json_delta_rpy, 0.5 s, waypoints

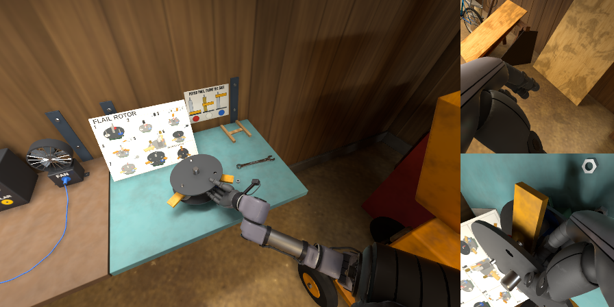R 510 -422 136, 97 2 25, 25 -28 -93, 2, tips 18 43 123, 22 62 127, 5 60 128, -11 53 121, -28 49 109. L 537 460 419, 71 41 -57, 50 -87 0, 96, tips 15 12 123, 26 -105 124, 5 -106 125, -16 -106 122, -40 -102 103. Base. Head -58 45. Camera 202 -69 751, 37 -60 -71, -85 -53 0

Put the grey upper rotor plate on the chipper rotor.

{"right": {"position": {"x": 2.0, "y": -0.5, "z": -9.6}, "rotation": {"roll": 1.2, "pitch": 9.9, "yaw": -0.2}, "grip": 0.00, "thumb": {"thumb_x": 1.3, "thumb_y": 27.6, "thumb_z": -14.7}, "index": {"index_x": -2.6, "index_y": -26.2, "index_z": -11.0}, "middle": {"middle_x": 0.0, "middle_y": -15.0, "middle_z": -7.3}, "ring": {"ring_x": 0.1, "ring_y": -4.5, "ring_z": -1.2}, "little": {"little_x": -0.5, "little_y": 0.7, "little_z": 0.0}}, "left": {"position": {"x": 0.8, "y": -0.8, "z": 0.1}, "rotation": {"roll": -0.1, "pitch": 0.0, "yaw": 0.0}, "thumb": {"thumb_x": 0.0, "thumb_y": -0.1, "thumb_z": 0.0}, "index": {"index_x": 0.0, "index_y": 0.1, "index_z": 0.0}, "middle": {"middle_x": 0.0, "middle_y": 0.1, "middle_z": 0.0}}, "base": {"forward": 0.1, "left": 0.0, "turn_left": 0.0}}
